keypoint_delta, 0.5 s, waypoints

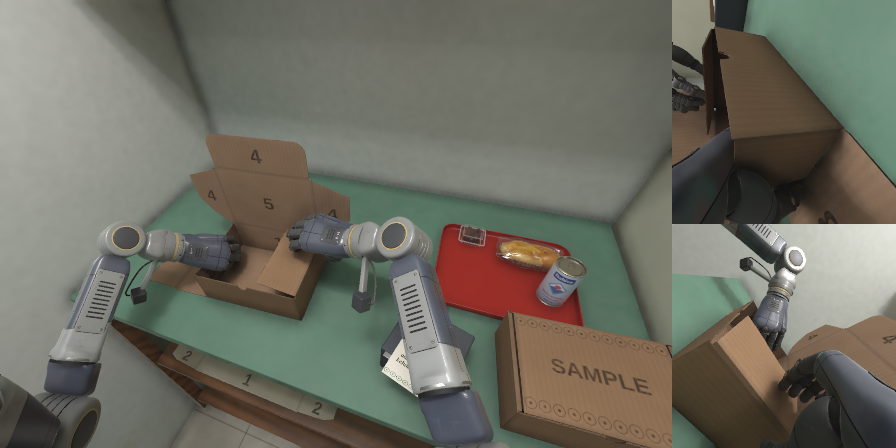R -80 494 433, -27 83 48, -90 -40 18, 55, tips 15 12 124, 21 81 126, 4 82 125, -12 82 122, -27 84 109. L -294 572 490, 9 76 64, -97 -7 23, 0, tips 16 -36 124, 21 -48 125, 5 -49 125, -13 -49 121, -27 -49 109. Base. Camera 1411, -4 69 72, 100 6 0

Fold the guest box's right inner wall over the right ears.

R491507502499493510504500500t500501500i500500500m500499501r500498500l500499500 L500506501500501499500501499t502487496i500502500m500503498r500501499l500500500
